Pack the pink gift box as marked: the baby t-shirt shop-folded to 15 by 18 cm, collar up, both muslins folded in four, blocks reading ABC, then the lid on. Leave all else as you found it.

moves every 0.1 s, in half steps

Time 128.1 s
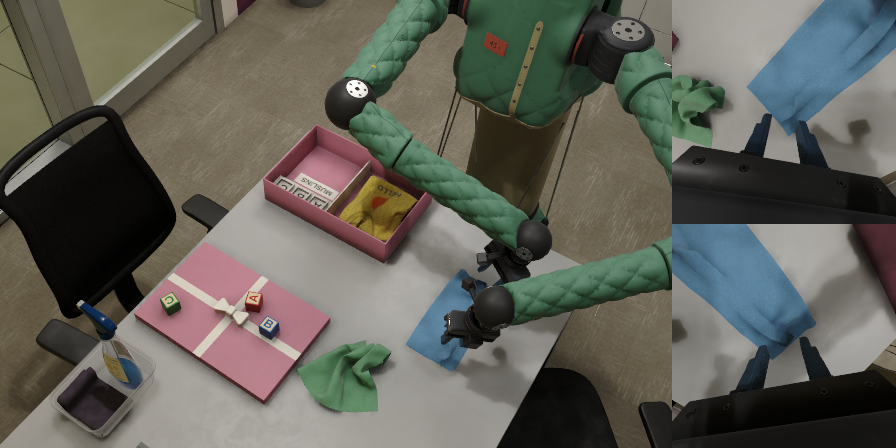C552 R591871501475596516458474587044e509784565 L566872459475596516597524504035e700794483

R482500509488520493503 L485500515499470484504
R482500511490520494500 L485500517499470486500
R482500509490520492500 L487500515499472486500
R484502509490520492500 L487500513499472486500
R484502509490518492500 L485500515499470488500
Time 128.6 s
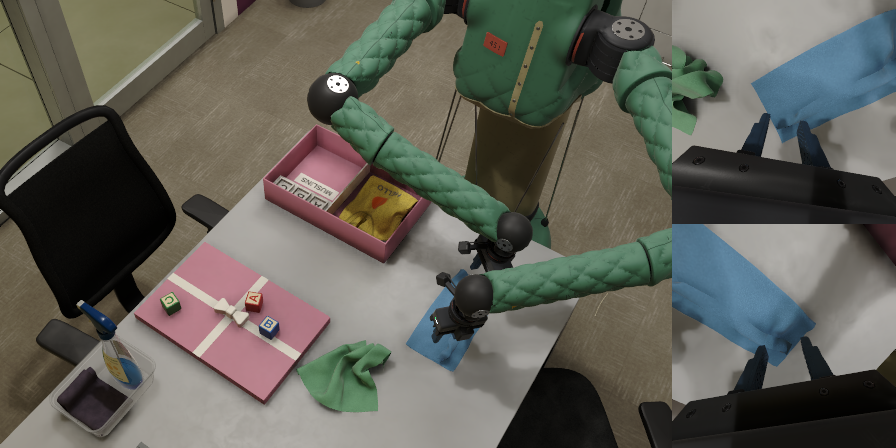C552 R586873503484598510475486596047e499786571 L562873462485598511594511531039e693791481

R484500509492518492500 L485500515497470488500
R484500509492518492500 L485502515497470488500e458498496
R484504509492518492500 L485504515497470488500e454496494
R482508509492516492500 L487508515495470488500e454500496
R482512509492516490500 L485510515495470488500e454506496
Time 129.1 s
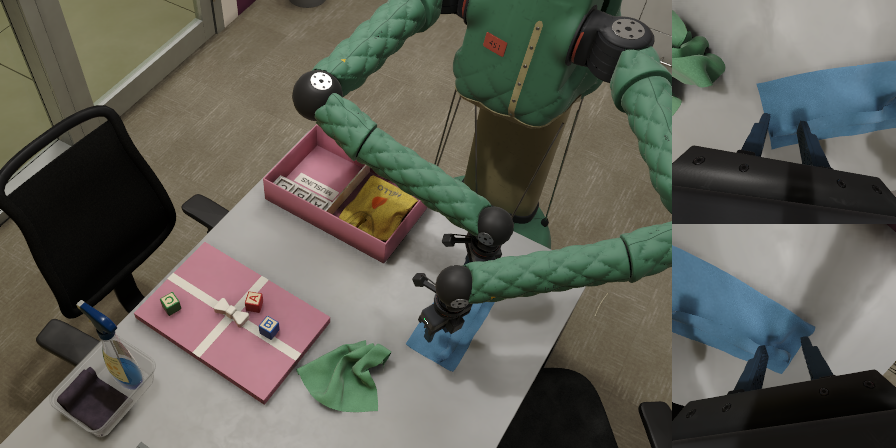C552 R582874504493600504490495599047e490789577 L558875465493600505582503557039e684789480

R484508509492516490500 L485508513496470490500
R484520511494516492500 L487518515496470490500
R488518507494514492500 L488516511494470492500
R494528504498514494500 L494526508496470494500
R500532502498512498500 L500532504498474496500
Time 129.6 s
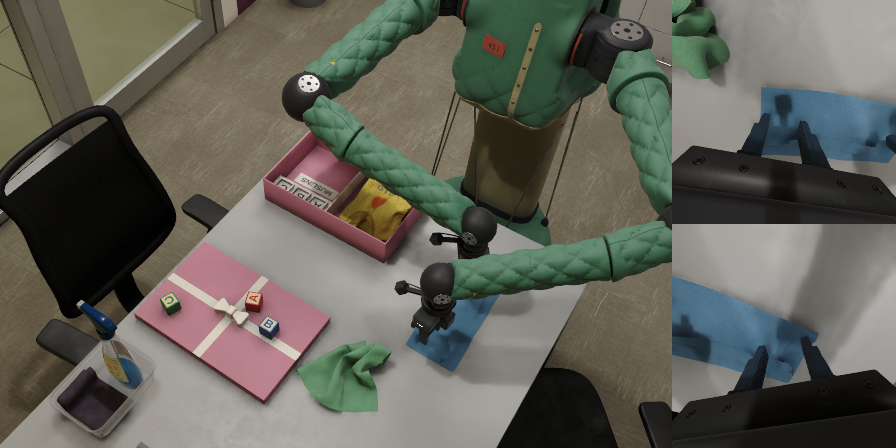C552 R579881505500600500504500600047e484795583 L555881468500600500563500578039e677790480

R506528498498508500500e514522491 L506530498500482498500
R510522496500504500500 L510524496500488500500
R508512498 L508512498
R504508502500502500500 L506508502500498500500
L500500502500498500500
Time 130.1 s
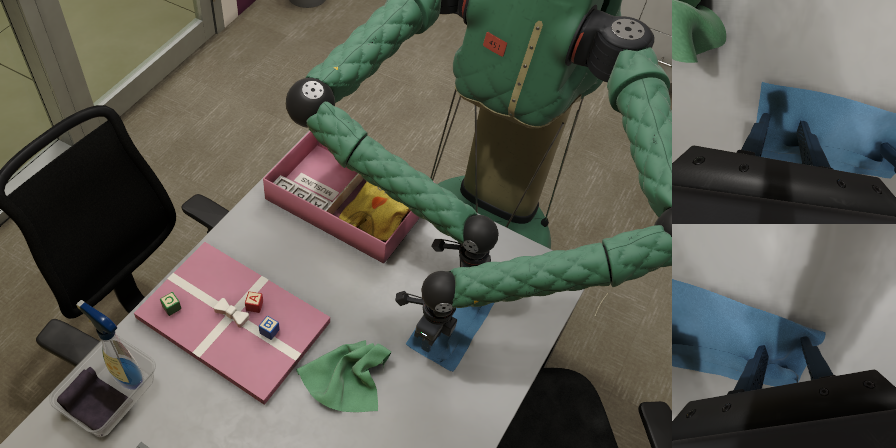C552 R581886504500600500508500600047e486798581 L557886466500600500556500583039e676792480

R500498502 L500498502
hold
hold
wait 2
R502496500 L502496500
R506496498 L506496498
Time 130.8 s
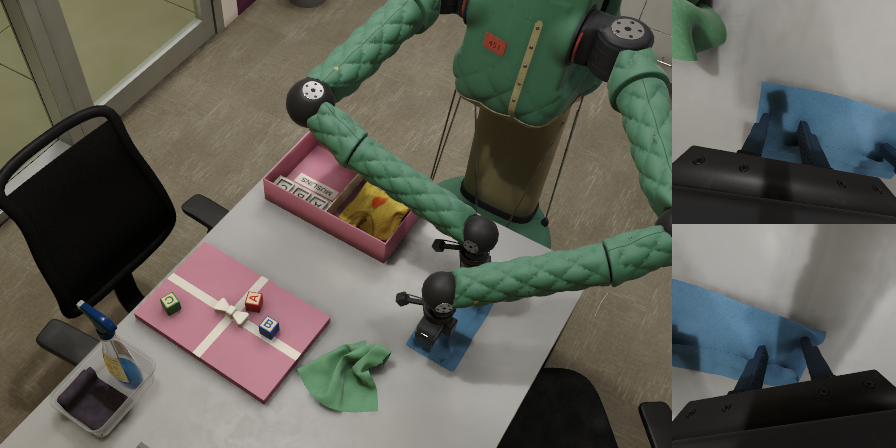C552 R581886504500600500508500600047e486798581 L557887466500600500556500583039e677792480

R512498495 L512496495
R516500491 L516498493
R520498489 L518498491
R520496489 L518496489
R520498489 L518496489
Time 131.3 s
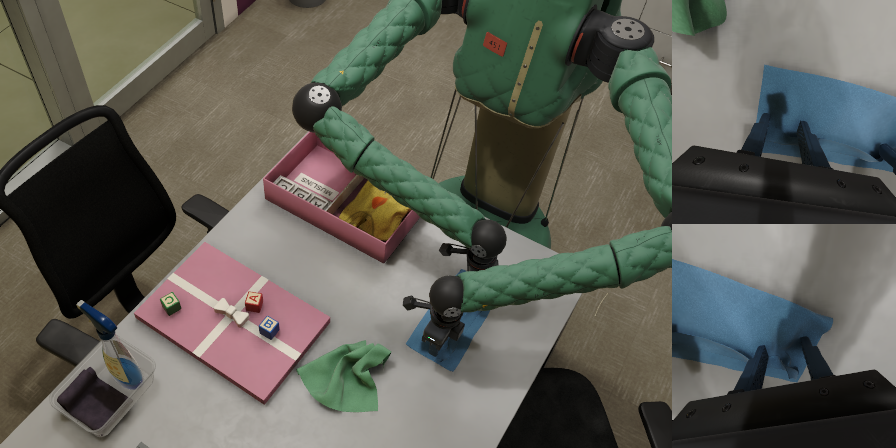C552 R585886501500600500508500600047e490799578 L561887463500600500556500583039e681792480

R518498491 L518496491
R520496491 L518496491
R520496489 L516496491
R520498489 L516498491
R520498489 L516498491e498506500
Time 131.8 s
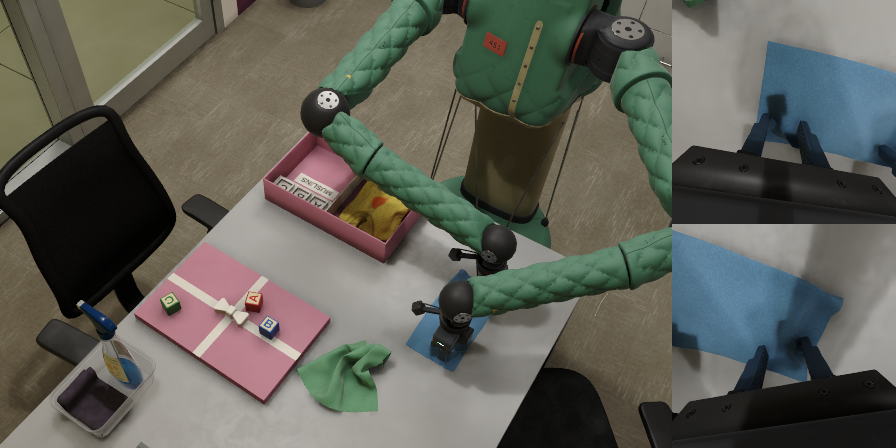C552 R591887498500600500508500600047e495800574 L566887460500600500556500583039e685792480

R520498489 L516496491e498504500
R520498489 L516496491e500506500
R520498491 L516498491e498510500
R520496491 L516496491e498510500
R520494489 L516494491e500504500
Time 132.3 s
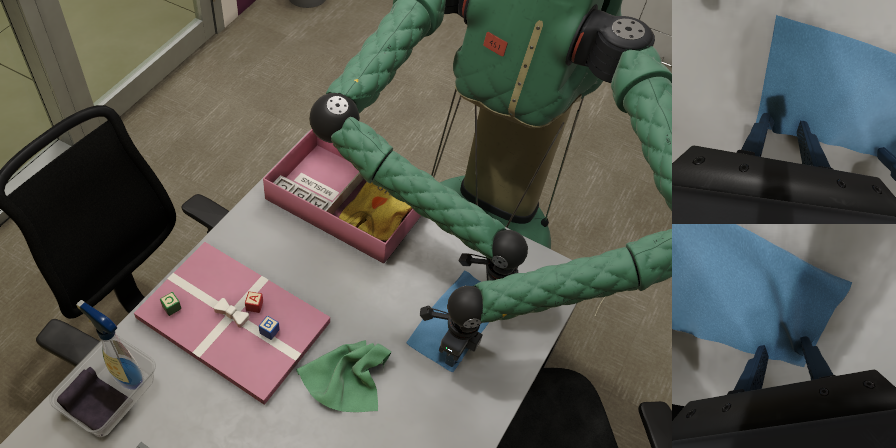C552 R596887494500600500508500600047e500801571 L570887457500600500556500583039e688791481

R520498489 L518498491
R520498489 L516496489
R520496489 L516494489
R518494489 L518494491
R518490491 L518492491
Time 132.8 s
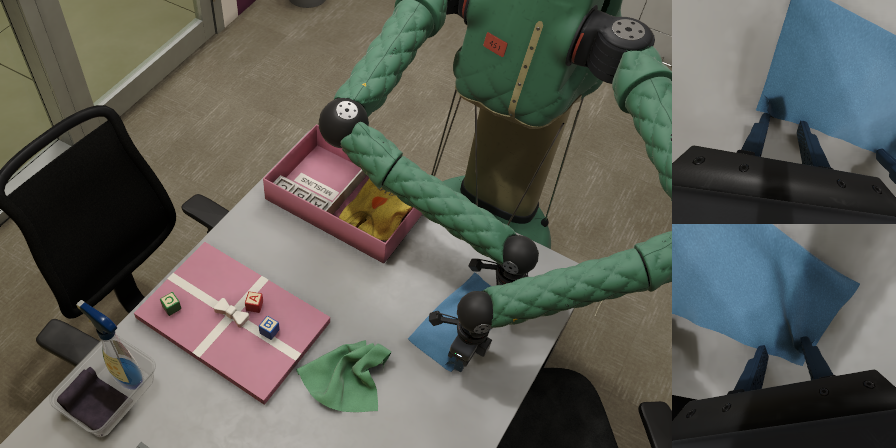C552 R601887490500600500508500600047e506802568 L575887454500600500556500583039e692791481

R516486493 L516486493
R512480493 L512480495
R506476496 L506474498
R502472500 L502472500
R496474504 L500474504
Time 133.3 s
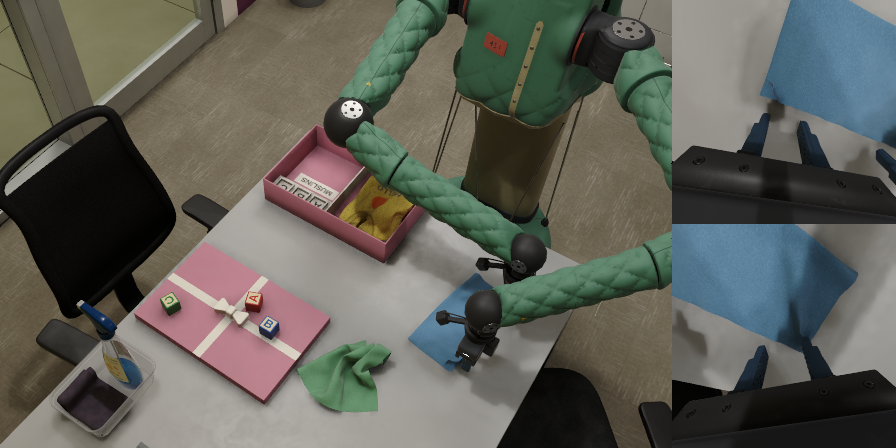C552 R604882488500600500508500600047e508799566 L578882452500600500556500583039e695790482

R492476504 L500476506
R488476507 L500476508
R486478507 L500478510
R484480509 L498480510e490498498
R482482511 L496480510e486494497
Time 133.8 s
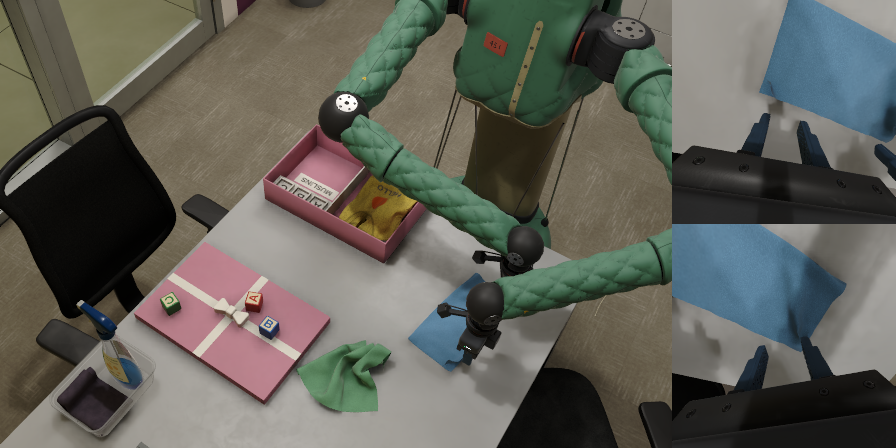C552 R601876490500600500508500600047e505796568 L578877453500600500556500583039e697787482

R482484511e492496504 L497482512
R480486509 L497486512
R480484509 L496486510
R482490511 L497490512
R486490509 L496490508
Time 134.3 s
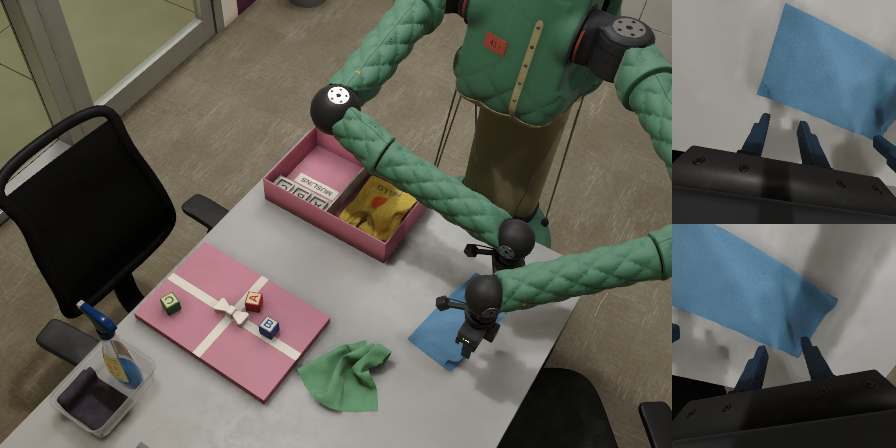C552 R596873492500600500508500600047e500793570 L577873456500600500556500583039e696785482

R490492506 L496492506
hold
hold
hold
R496498504500502500500
R492498506498504498500
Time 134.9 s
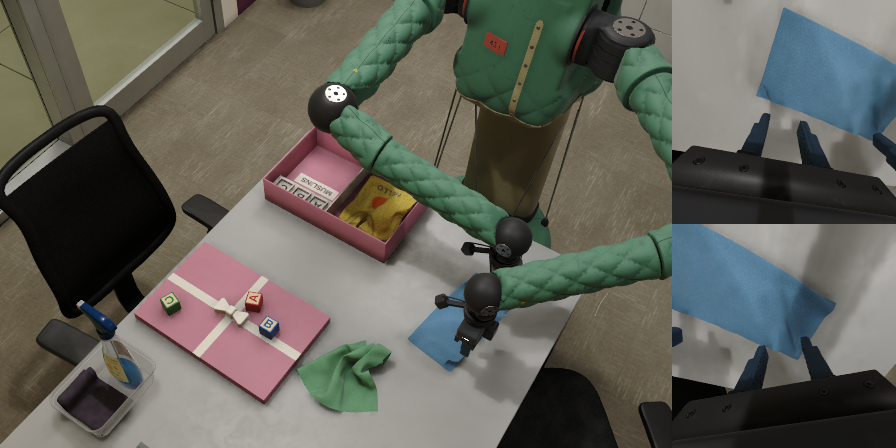C552 R594873492500600500509500600047e499793571 L576873456500600500556500583039e696784482

R484496509498508498500 L502496502
R477496513500512498500
R469496513498518498500 L504496504500502502500
R463498516498522498500 L506498504
R461498516498522498500 L508498506502502502500
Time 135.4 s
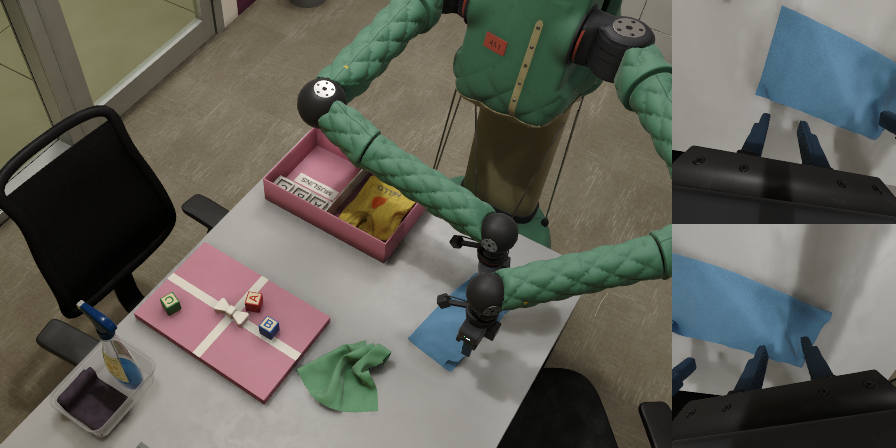C552 R588873495501600498522501598047e492793576 L577873456500600500557500582039e698785482

R459498514498524496500 L506496510502504502500
R458496510498526496500 L509496512502504502500
R458498508498526496500 L509498516502504504500
R462500502498528494500 L511498520504506504500
R470500495498528494497 L513498523504506504500
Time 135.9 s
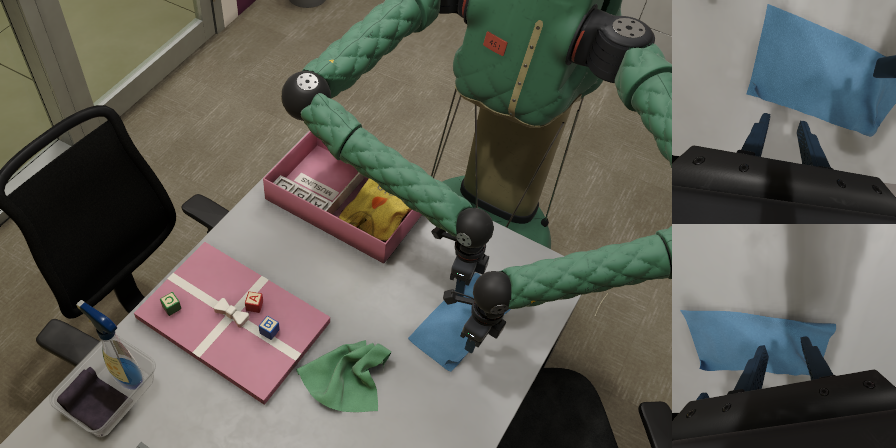C552 R577873497505600495546502589047e483795584 L580873459497600503560499580039e702786483

R486500493498520494500e495582516 L511500522502504504500
R494500492498512496500e507650522 L507502520502504504500
R486506497500510498500e513650525 L505502518502504502500
R484506497498510498500e517608519 L505500518502504502500
R490504494498508498497e519580513 L505502520502504502500
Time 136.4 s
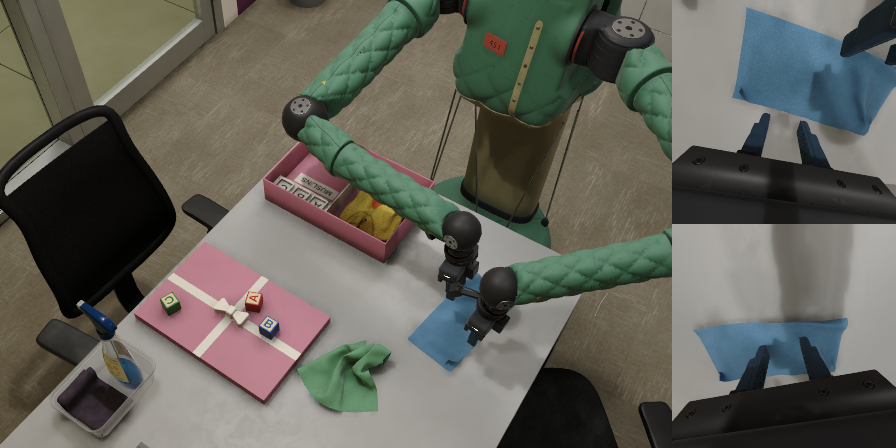C552 R572874494508599493558501582044e482822591 L582874464494600506564499577039e706787484

R490506490498510498500e529592513 L509506528502504504500
R485510489498514498496e537608518 L512510535502506504497
R483518489498516496500e539600518 L512516537504508504500
R485524489498514496500e537582516 L510522538504508504500
R492528492498508498500e526550509 L505528526502504504500
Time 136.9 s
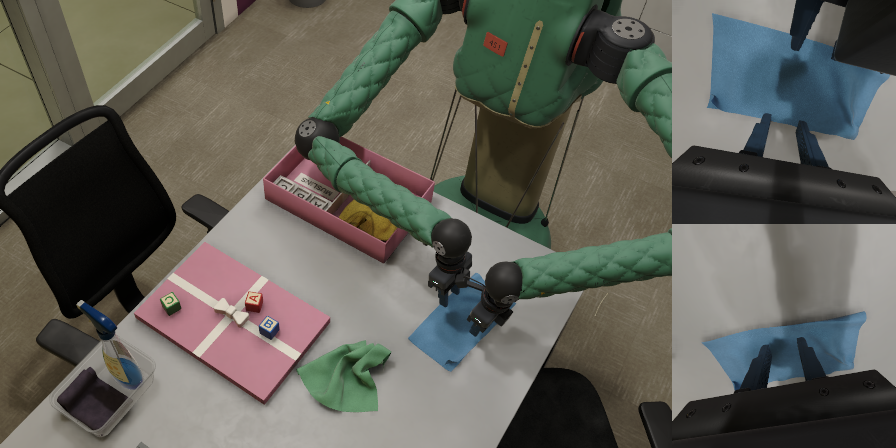C552 R569879491510599491567500574037e489846596 L585879473491599509568500573036e711790485

R496532496498504500500e516528505 L503530512
R498532500 L502530506
R500526502 L500526504
R500514502 L498516502
R500508502 L498506502
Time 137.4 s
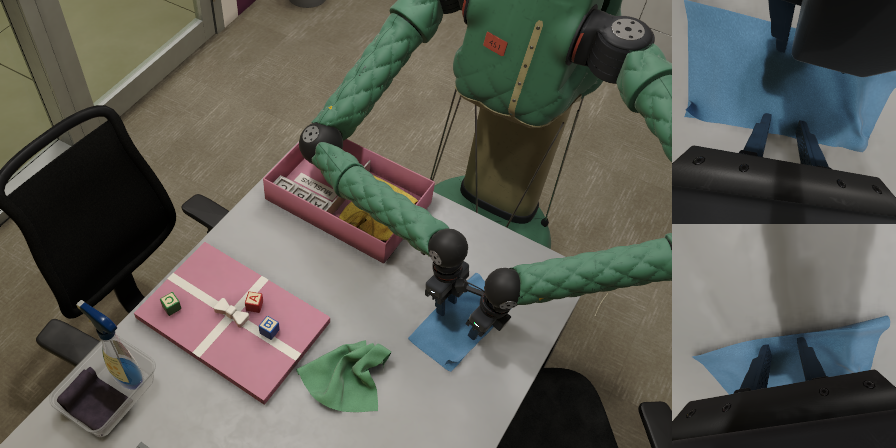C552 R568887490510599490569500573037e491851598 L585887474490599509568500573036e710793485

L500502504
hold
hold
hold
R500498502
R500502502 L500500502
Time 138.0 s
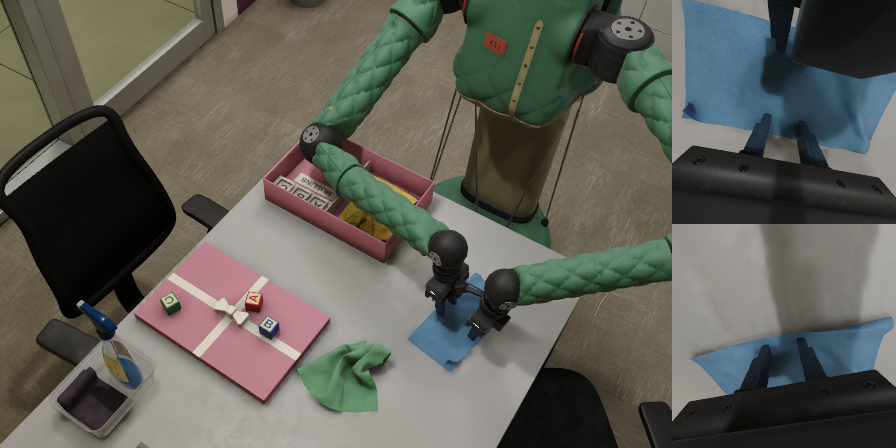C552 R568888490510599490569500573037e491851598 L585888474490599509568500573036e710794485

R500504502 L498502502
R500504502500500500497 L498504502
hold
R500504502 L500504502
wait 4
R500504502500500500503
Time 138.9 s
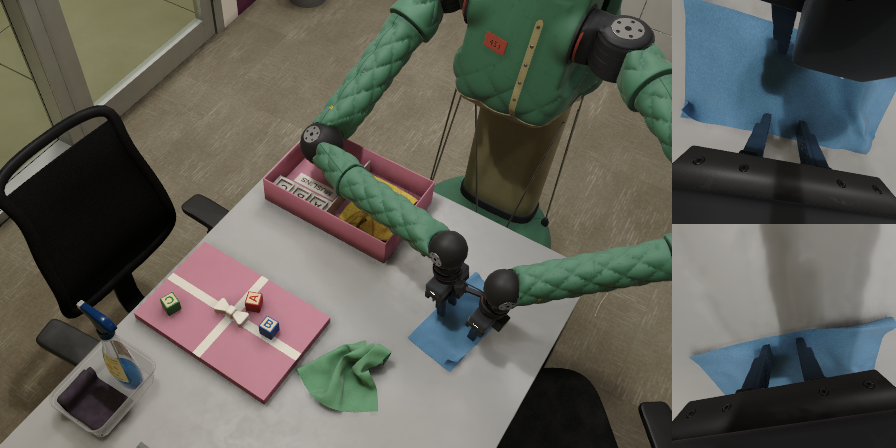C552 R568888490510599490568500573034e492852598 L585888474490599509568500573036e710794485

hold
R498504502500500500497 L500504502500500500494
L500502502
hold
R500504502500500498494
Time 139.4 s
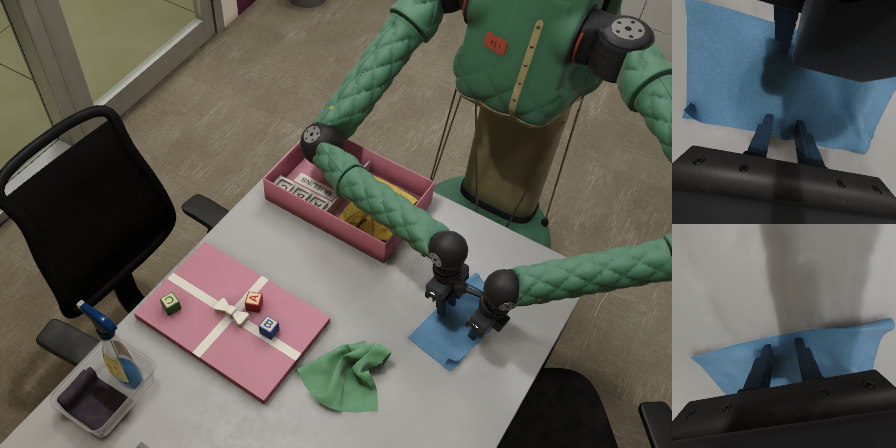C552 R568888490510599491568500573030e492852598 L585888474490599509568500573030e710794485

L500504504
hold
R500504504500500500496 L500502504500500500496
hold
hold
hold
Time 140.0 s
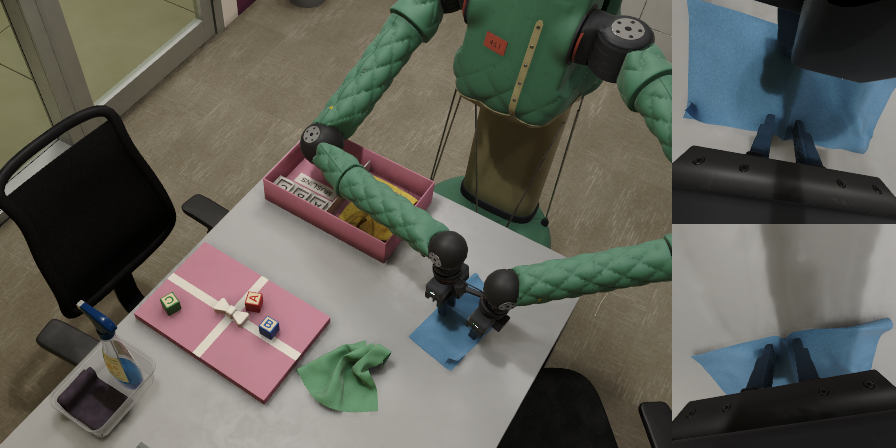C552 R568888490510599490568500573026e492852598 L585888474490599509568500573026e710794485

R498504504500502500495 L500504502500500500494
hold
R498504502500500500500
L500502504
R500504502500500500495 L500502504500500500496
L500504502
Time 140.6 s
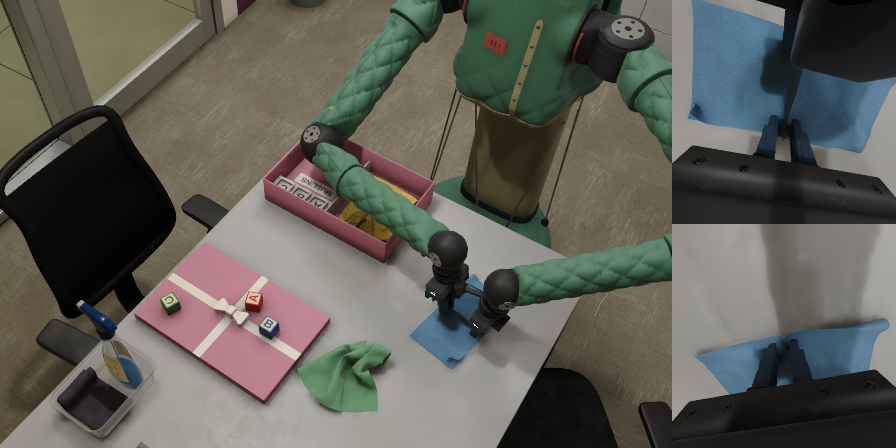C552 R568888490510599490568500573017e492852598 L585888474490599509568500573017e710794485

hold
hold
R500504504500500500495 L500502504500500500494
hold
hold
L502504502
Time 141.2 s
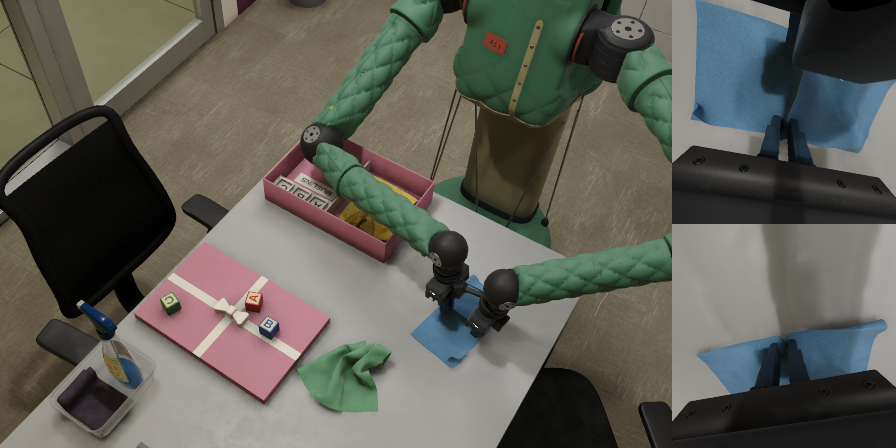C552 R568888490510599490568500573012e492852598 L585888474490599509568500573011e710794485

R498504502500500500494 L502504502500500500494
R498504502500500500494 L500502504500500500494
hold
R498506502 L500504502
hold
hold
R498504502
hold
hold
L500502502
hold
R498506502
L500504502
R498504502
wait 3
L500502502
R500506502
hold
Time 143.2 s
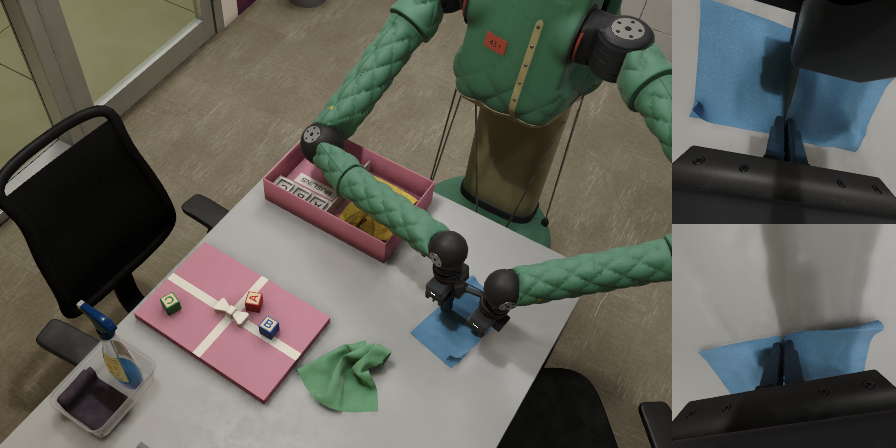C552 R568888490510599490568500573004e492852598 L585888474490599509568500573003e710794485

R498504504 L500504502
hold
hold
hold
R498506502
L500502502
R498504502
L500504502
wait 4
R498506502
hold
R498504502 L500502502
hold
L500504504
hold
hold
L500502502
hold
L500504504
hold
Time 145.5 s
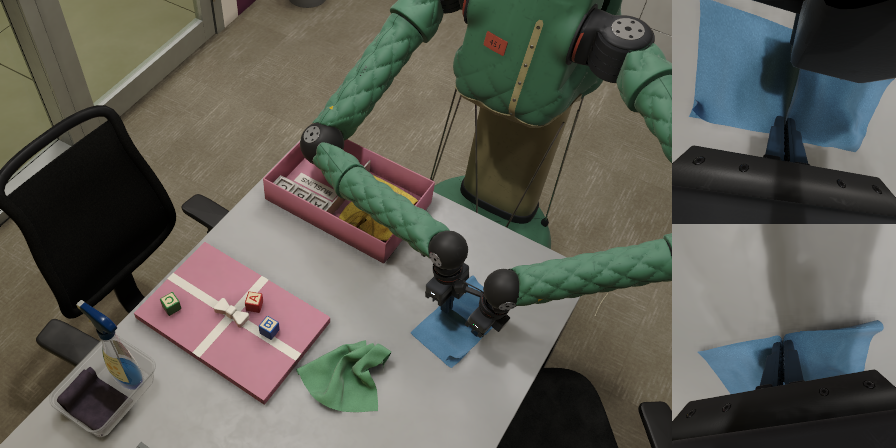C552 R568888490510599490568500573004e492852598 L585888474490599509568500573003e710795485

hold
hold
R500506502
hold
R498504502 L500502502
hold
L500504504
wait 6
R498502504 L500500502
R498496504 L500494502
R498488502 L502486502
R500476502500500498495 L502474504
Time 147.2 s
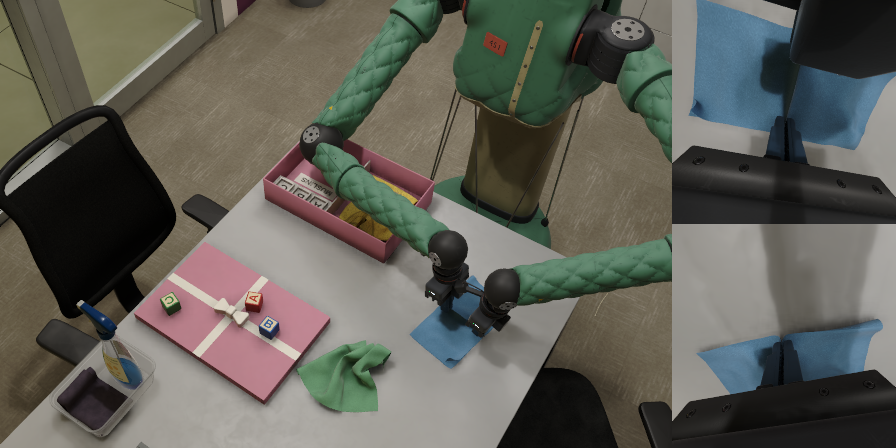C552 R568887490510599491568500573003e491851598 L585886474490599509568500573002e710794485

R500462504 L500462504
R498456504 L500458504
R498456502498498500500 L500456504500498500500
R498456502 L500454502
R498454502500498500500 L500454502502498500500e496486498
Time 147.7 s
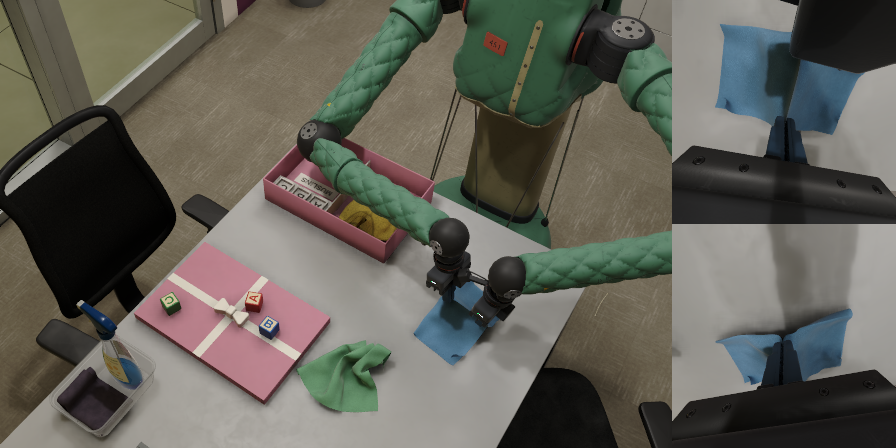C552 R568876490511599490568500574002e490847596 L585875474489599509568500574002e713791486

R498456502 L500456504e496486498
R498454500500496500500e504490490 L500456502500498500500e494486498
R496452500e501478484 L500454502500496500500
R496456502500496502500 L500456504500494498500
R494456500500494502500 L498454504500494498500
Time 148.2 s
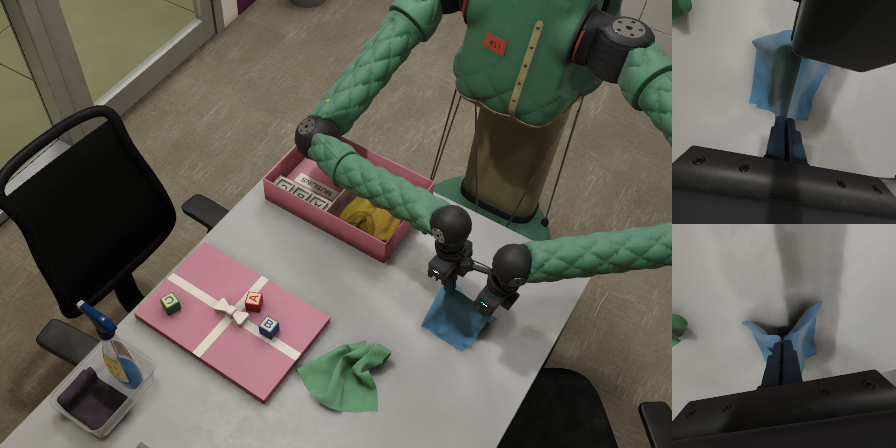C552 R567864490511599490565500576002e489841594 L585864474490599510565499576002e714785486

R494456500500492500500 L498456504500494500500
R494454500500492500500 L498454504500492500500
R494454500500492500500 L498454504498492500500
R494456500500492500500 L498458504498492500500
R494466500500492500500 L498464504500492500500
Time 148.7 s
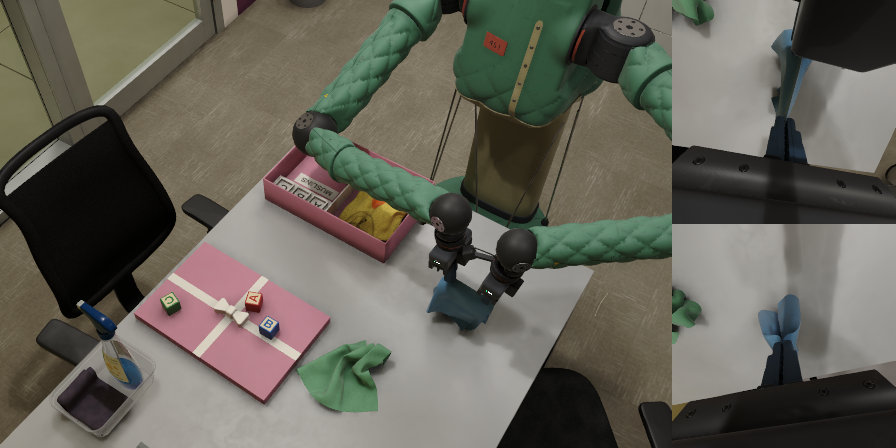C552 R566853489511599491559500581002e488835591 L585852475488599508559500581002e716782486

R494472500500494500500 L498470504500494500500
R496478500500496500500 L498480504500496498500
R498486502 L498486504
R498494502500498500500
hold
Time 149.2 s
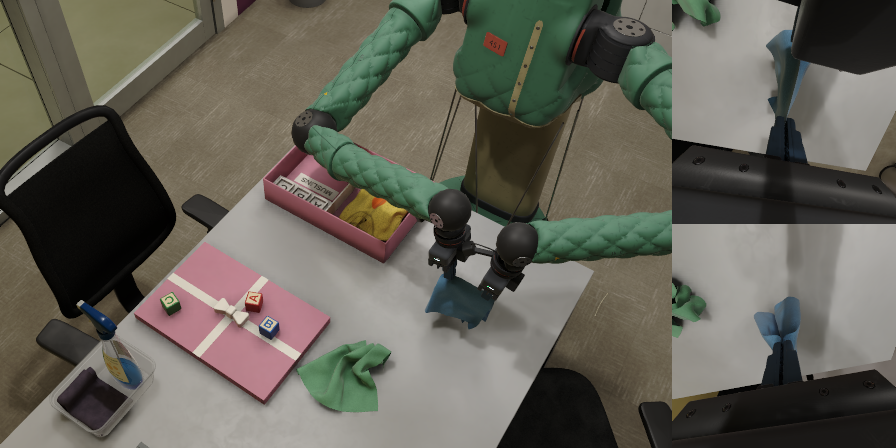C552 R565849488512599492556500583002e487832590 L584849475489599508557499582002e715780486

R500496504
hold
hold
hold
hold
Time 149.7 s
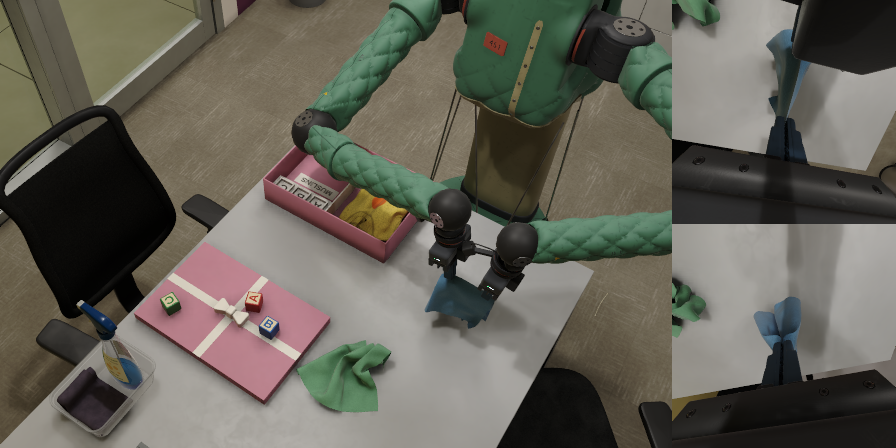C552 R565849489512599492556500583002e487832590 L585849475489599508557499582002e715780486

hold
hold
hold
hold
hold
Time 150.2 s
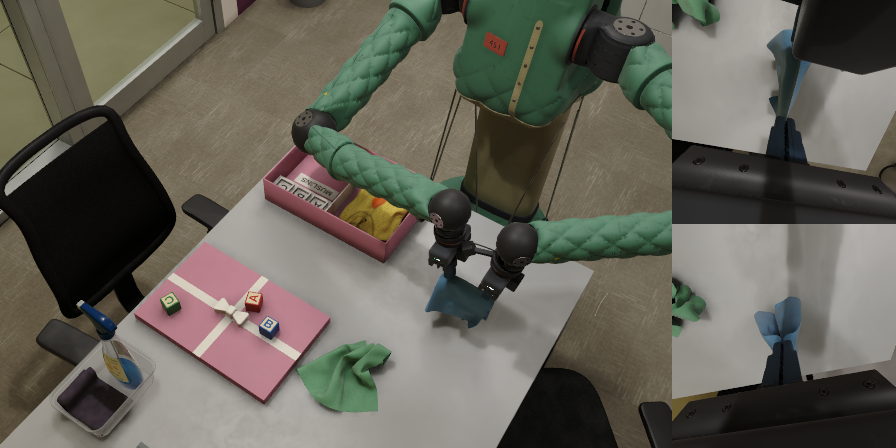C552 R565849488512599492556500583002e487832590 L585849475489599508557499582002e715780486

hold
R496496504 L496496504e490496496
R492496506 L492496506
R484496509 L484494509
R476494511 L476494511
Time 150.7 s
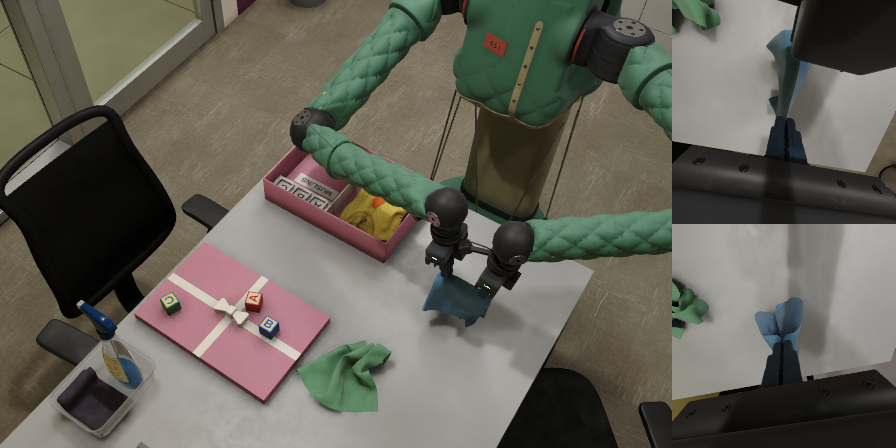C552 R563849489512599492556500583002e486832591 L582849476489599508557499582002e714779486

R469494515 L469494515
R463494520 L463494518
R453494522 L455494522
R447494527 L445494527500498502500
R441494529 L439494529e437498487
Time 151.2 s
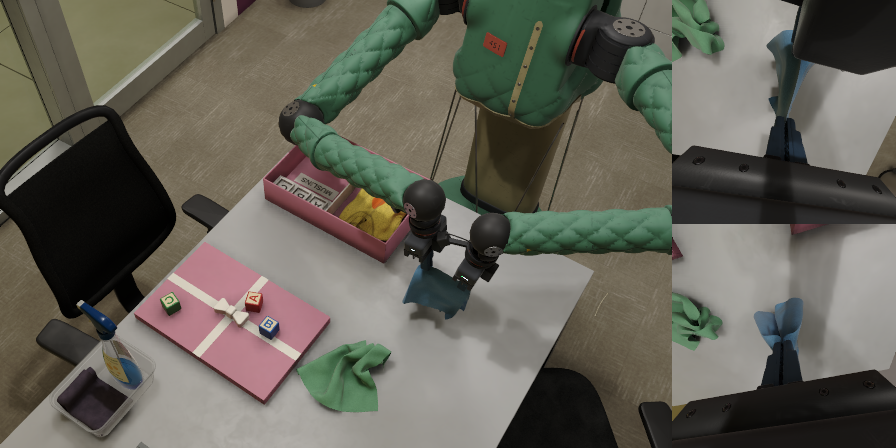C552 R551848495512599492556500583002e479832598 L570848481488599509556500583002e703779483

R437492531 L437494531
R435492531 L437492531498500500500
R437492533 L437492531
R439494533502500502500 L437494533
R439494533 L439494533e426500494
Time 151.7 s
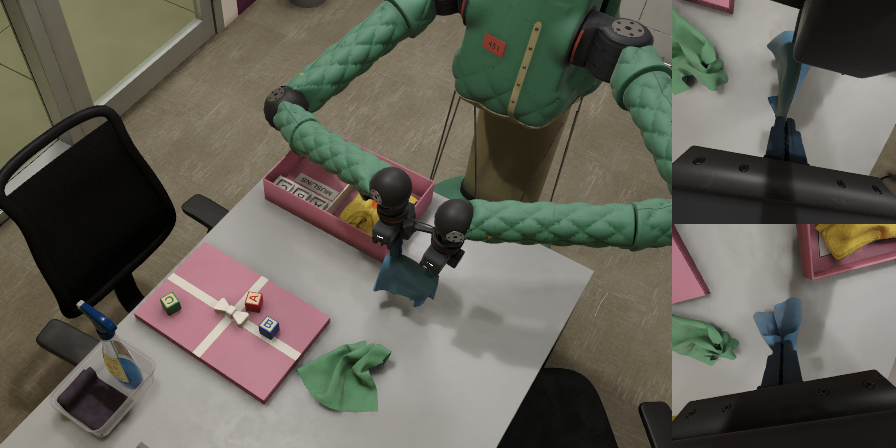C552 R533847503511599492556500583002e469832610 L552847489488599508556500583002e686778481

R439494533 L442496535
R440494535 L440496537
R442496537 L440498537
R442496539 L440494537e426502501
R442498541 L440496539
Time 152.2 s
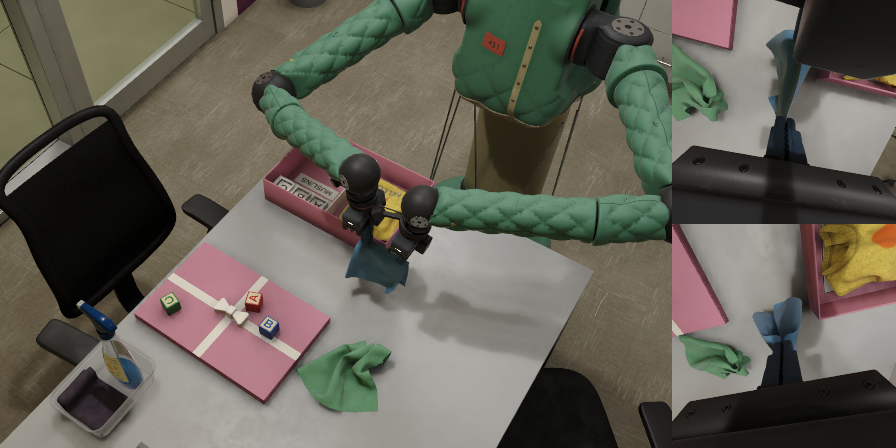C552 R517847512511599492556500583002e460830624 L536847499488599508556500583002e669777480

R440498541 L440496541
R442498539 L444498541
R442496541 L442496541e424504510
R446496541 L444496539
R444496541 L444496541
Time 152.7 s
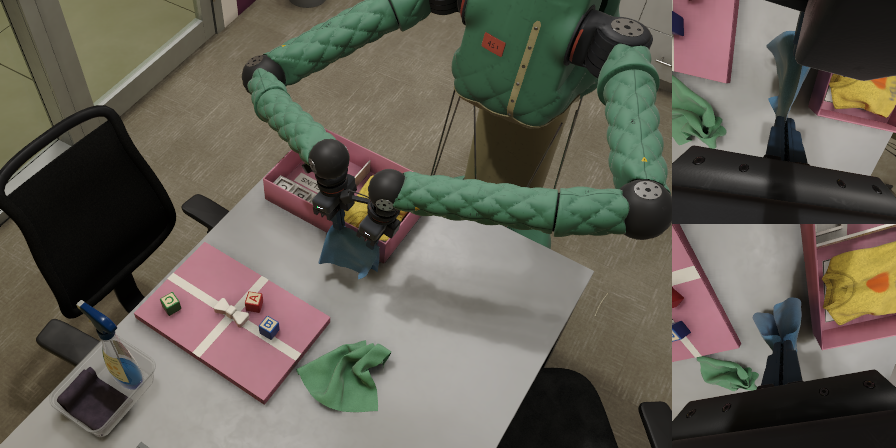C552 R501847523511599492556500583002e453829639 L519847509488599508556500583002e651776482

R444496539 L444498539
R444496537 L444496539e429510515
R446496539 L446496539e431508517
R446496539 L446496539e431510519
R446498539 L444498539e431514521
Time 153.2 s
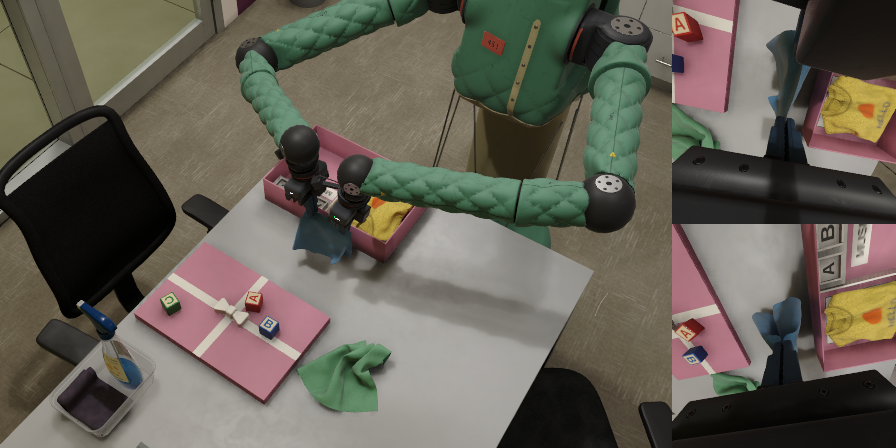C552 R484847534511599492556500583002e448827654 L503847520488599508556500583002e634777486

R446496537 L444494539e431510523
R446496539 L446498539e433510525
R446496539 L446498539e427510529
R444496541 L446496539
R446496539 L446494537
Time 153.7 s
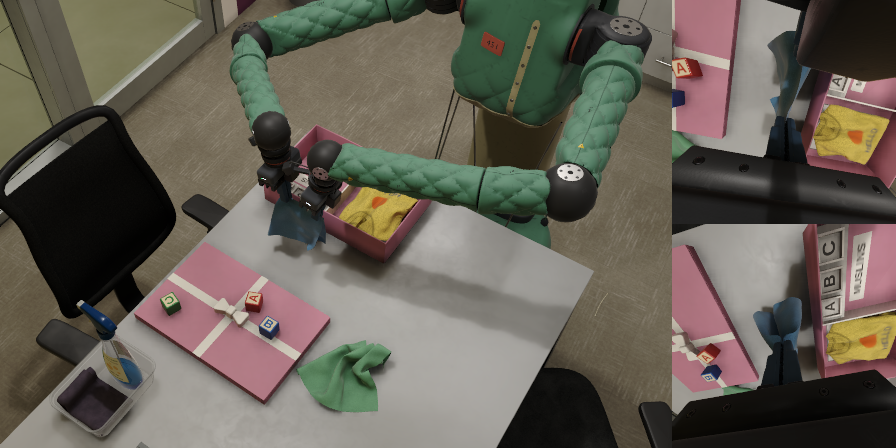C552 R468847544511599492556500583002e445824668 L487847530489599508556500583002e617777493

R450496536 L450496536
R452496534 L454498536
R459496530 L461498528e443508531
R465496526 L465496526
R473496521 L473496519
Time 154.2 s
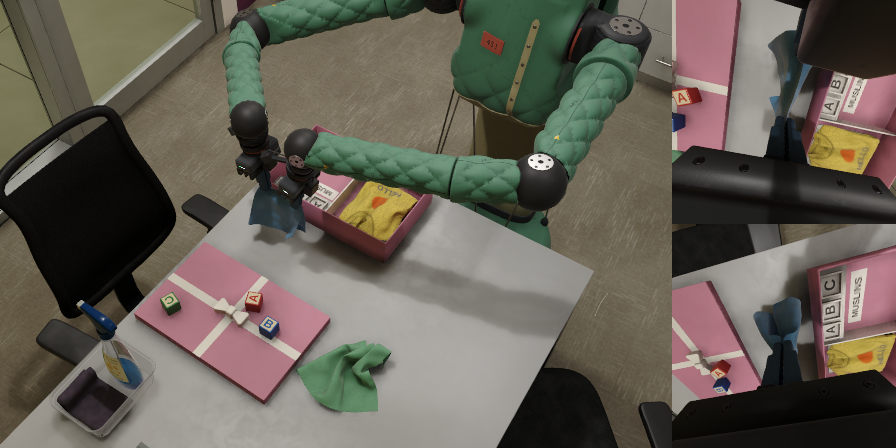C552 R456847552511599492556500583002e443822678 L475847539488599508556500583002e604777500

R481496517 L481498517
R488496511 L488496511
R494496506 L494496506
L498496502
hold
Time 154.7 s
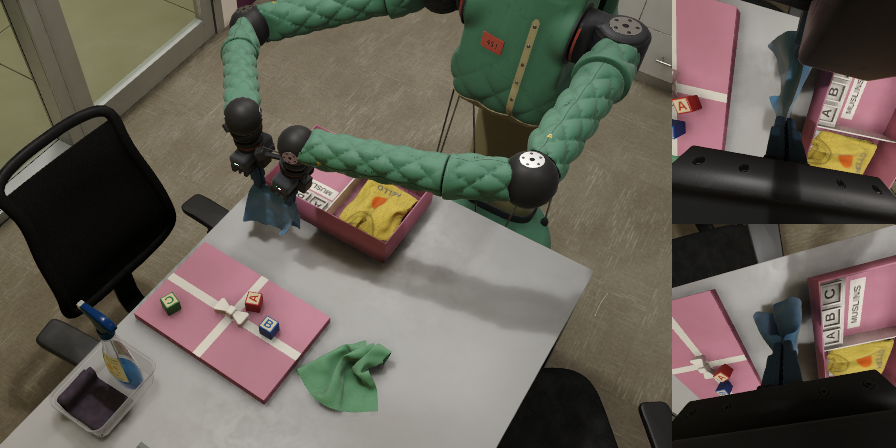C552 R453847554511599492556500583002e443821681 L472847541488599508556500583002e600778502

R502496502
hold
hold
hold
R504496498 L506498500
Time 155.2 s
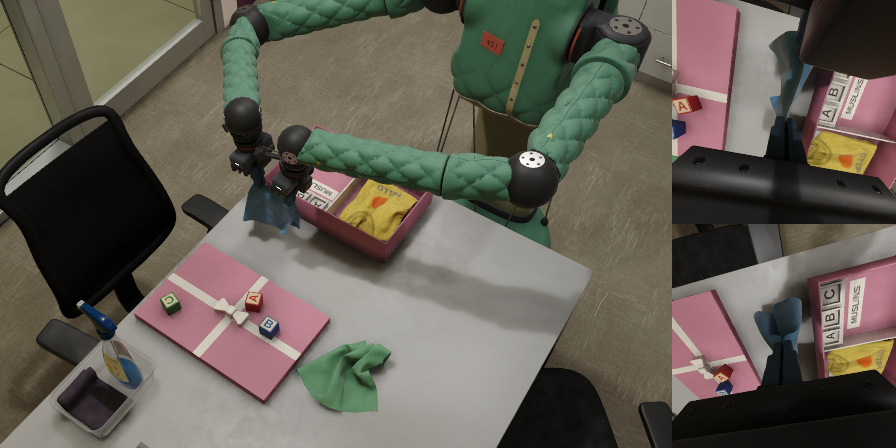C552 R453847555511599492556500583002e443821682 L472847541488599508556500583002e600778502

R506496498
L506496498
L504496500
hold
hold
hold
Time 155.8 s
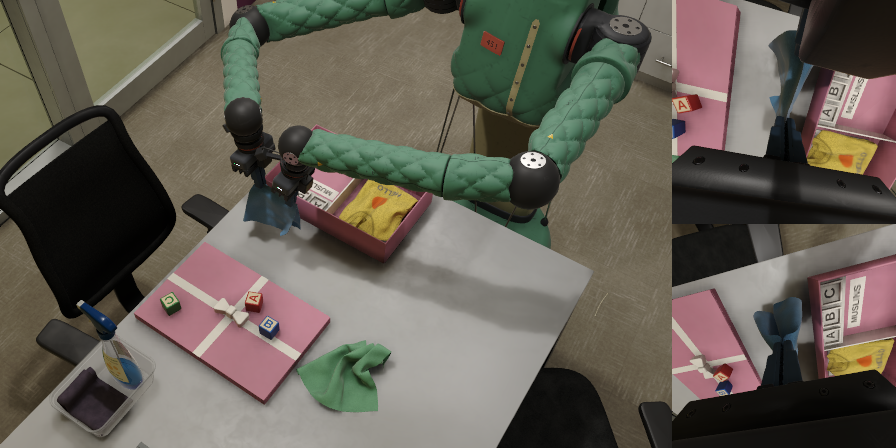C552 R453847554511599492556500583002e443821681 L472847540488599508556500583002e601778502

hold
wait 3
R504496502 L504496504
R506498504 L506498506
R508500510498500500500 L508500510
R511500514 L513500513
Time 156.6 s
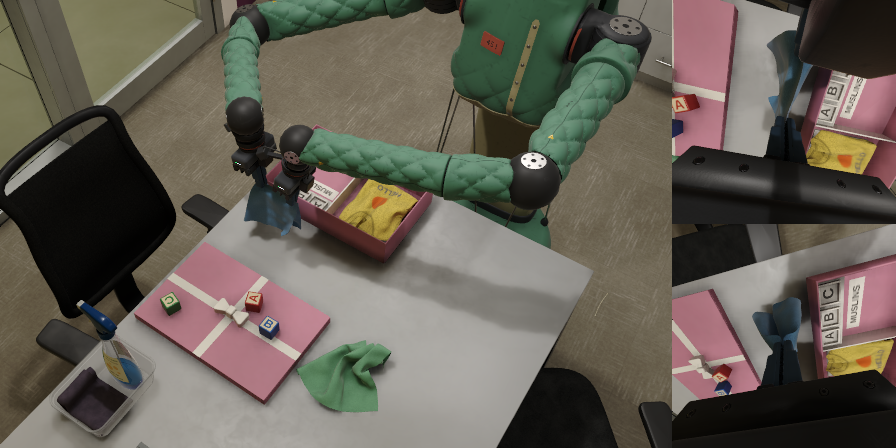C552 R454847556511599492557501582002e443821682 L473847542488599508556500583002e601778502

R515502517498500500500 L515502521498500500500
R517504521498500502500 L517504523
R519504525498500502500 L519506527498500502500e496506502
R521504525496500502500 L521508527496500502500e496504502
R521508525 L521506527496500502500e496506502
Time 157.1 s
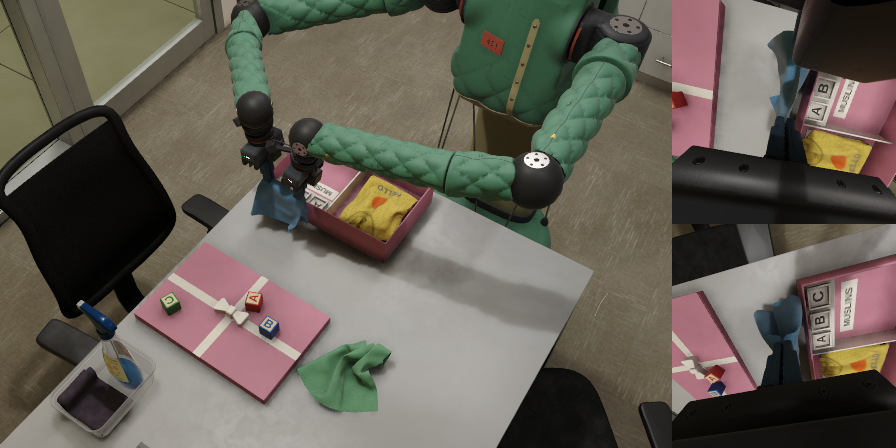C552 R459849562510599489557504582002e443821690 L478850548487599505556503583002e602777501

R519510527496500502500 L521508529496500502500e496508502
R521508527496500502500 L521508529496498502500e496508502
R521508527496500502500 L521508527496498502500e496506502
R521510527496500502500 L521510527496500504500
R521510527494500504500 L521510527496500504500
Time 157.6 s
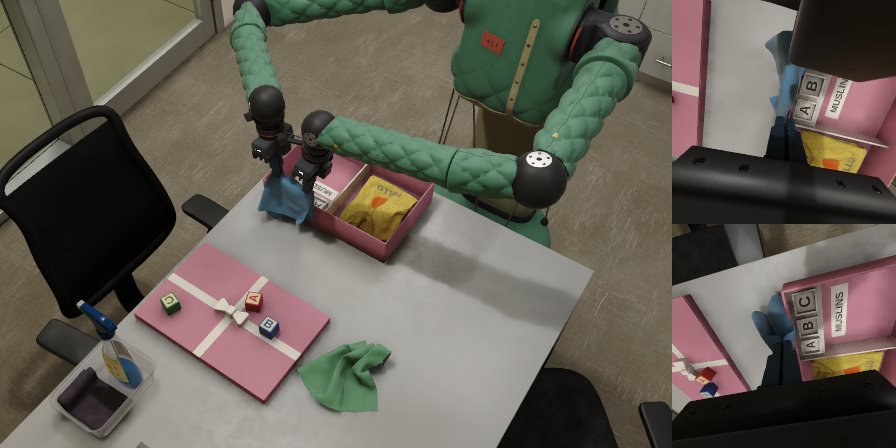C552 R464853569507599485557508582002e444820699 L483853556484599501555508583002e604776500

R519510527494500504500 L521510527494500504500
R519512527494500504500 L519512527494500504500
R521512527494502504500 L519512527494500504500
R521514527494502504500 L521514527494500502500
R519512525 L521514527494500502500e486502509
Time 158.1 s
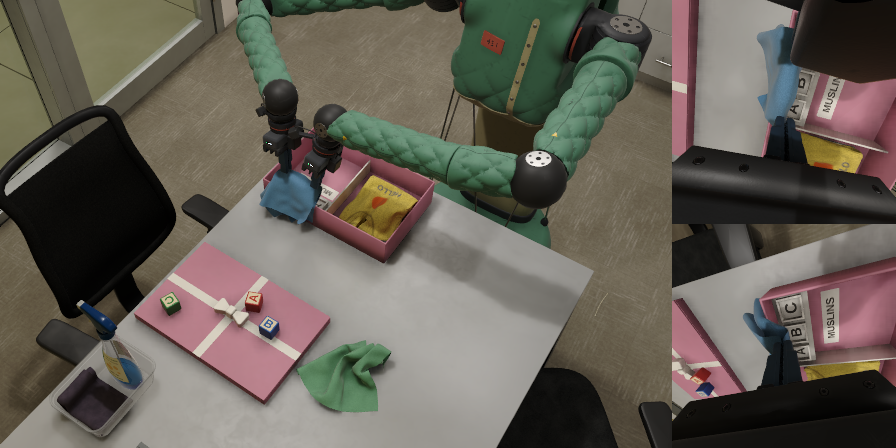C552 R468857576503598480557515581002e445819709 L488857563481598496555514582002e603776500

R521514527496500502500 L519514527496500502500
R521516525496500502500 L519514525496500504500
R519516525496500502500 L521516525
R521516525496500502500 L521518525498498502500
R517516525496500502500 L519518525496498502500
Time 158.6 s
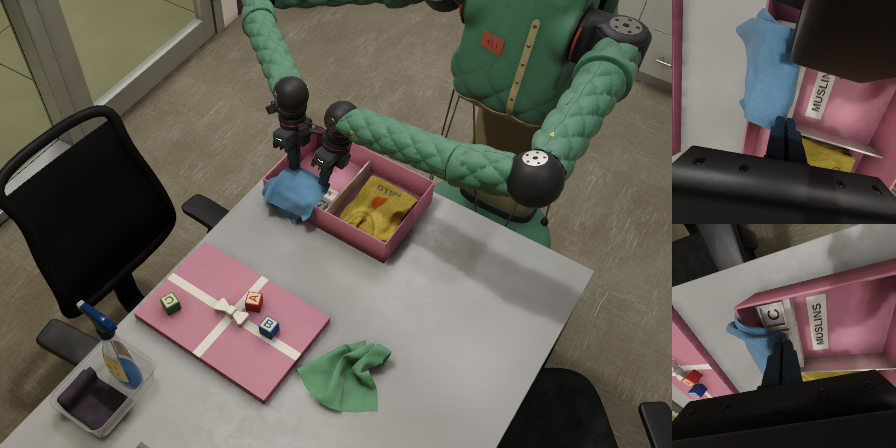C552 R473862583501597476557519580002e446818718 L492863570478597492554518582002e603777501

R519518525498500502500 L517516525
R519516523498500502500 L517516525498500502500
R519516523 L519518523e488510507
R519518525 L519518525e488510507
R519516525 L519516525
